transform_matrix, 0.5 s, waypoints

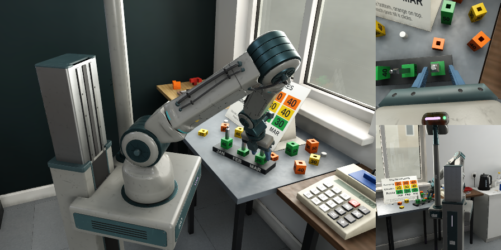R 374 370 820, 22 41 -88, 87 -49 -1, 52. Base. Camera 342 -651 1414, -22 87 -43, 97 25 0
matrix: 0.440 0.870 0.222 0.374 0.766 -0.493 0.413 0.370 0.469 -0.012 -0.883 0.820; gripper: 0.052
base: 0.000 0.000 0.000

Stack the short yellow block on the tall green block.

matrix: 0.426 0.882 0.201 0.299 0.780 -0.470 0.412 0.352 0.458 -0.019 -0.889 0.857
